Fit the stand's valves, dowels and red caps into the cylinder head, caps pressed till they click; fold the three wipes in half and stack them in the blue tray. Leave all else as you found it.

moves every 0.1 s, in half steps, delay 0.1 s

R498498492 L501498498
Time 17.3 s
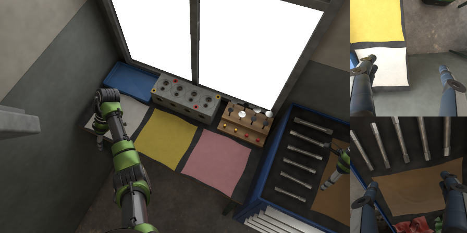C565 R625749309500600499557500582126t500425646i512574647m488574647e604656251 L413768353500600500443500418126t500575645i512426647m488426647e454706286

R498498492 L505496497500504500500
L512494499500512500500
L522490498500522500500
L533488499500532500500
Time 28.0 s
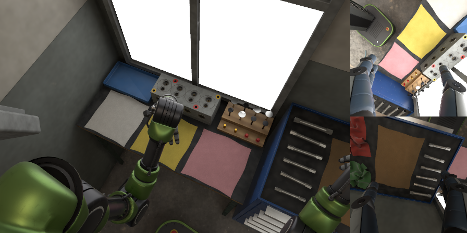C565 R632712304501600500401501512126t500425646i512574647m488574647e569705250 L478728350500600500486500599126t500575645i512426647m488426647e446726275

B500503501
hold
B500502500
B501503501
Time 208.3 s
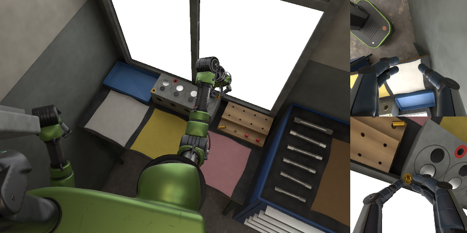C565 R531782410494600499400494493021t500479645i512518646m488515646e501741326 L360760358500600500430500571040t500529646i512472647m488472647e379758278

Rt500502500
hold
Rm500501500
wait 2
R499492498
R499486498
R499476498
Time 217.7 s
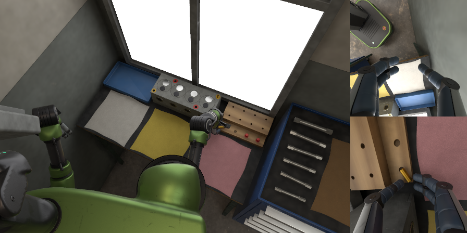C565 R531804378524597510452520415019t500482646i512517646m488518646e490760273 L360760358500600500430500571040t500529646i512472647m488472647e379758279

R501502498
R499502498
R499502498
hold
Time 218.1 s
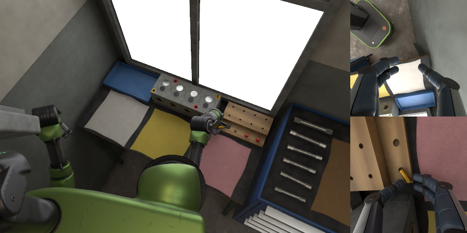C565 R531805378523597510452520415019t500482646i512517646m488518646e491760273 L360760358500600500430500571040t500529646i512472647m488472647e379758279

hold
hold
R499498498502500501500
R499498498507500502500t500499499
R501498498511498503500
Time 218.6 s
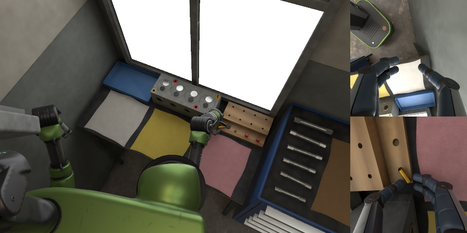C565 R531805378523597511452521415019t500482646i512517646m488518646e490760272 L360760358500600500430500571040t500529646i512472647m488472647e379758279

R501498496514498505500
R501498496512498505500
R500500494512500505500
R501500496512500505500
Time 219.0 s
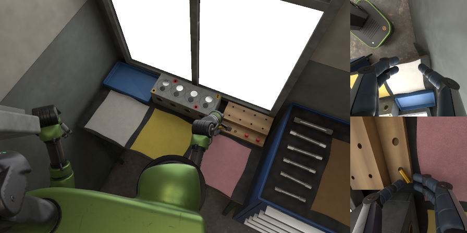C565 R531805377520596518452526416020t500481645i512517646m488518646e490760269 L360760358500600500430500571040t500529646i512472647m488472647e379758279

R501502496512500505500
R499500498512498505500
hold
R499498498
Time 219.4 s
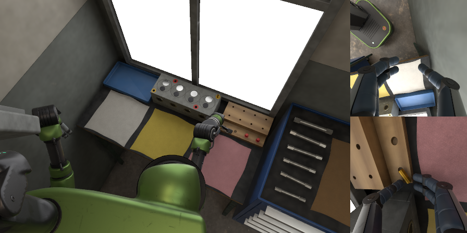C565 R531805377517595524452530418020t500481645i512517646m488518646e489760266 L360760358500600500430500571040t500529646i512472647m488472647e378758279

hold
hold
Rt500503500i500495500m500496500
hold
Rt500503500i500495500m500496500
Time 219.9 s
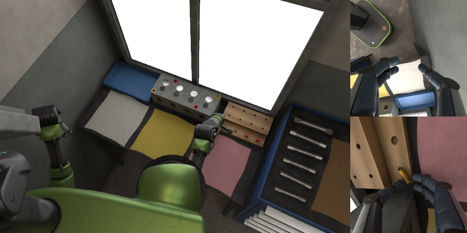C565 R531805377517595525452530418015t500483645i512514647m488515646e489760266 L360760358500600500430500571040t500529646i512472647m488472647e378758279

Rt500503500i500495500m500496500
Rt500503501i500499500m500496501
Rt500503501i500501500m500496501
Rt500504500m500495500
